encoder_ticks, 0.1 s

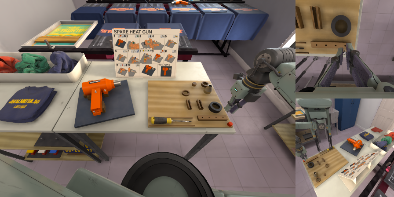R joints 82 100 -80 106 -78 97 4, 649 -224 99, 0 0 -100, 36 -93 0, 8. Torso joints 611. Base. Head 20 50. Camera 228 26 536, 60 22 -77, 34 -94 0
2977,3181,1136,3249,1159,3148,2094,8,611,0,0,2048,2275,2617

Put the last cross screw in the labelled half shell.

2960,3208,1166,3250,1194,3169,2110,5,611,0,0,2048,2276,2617
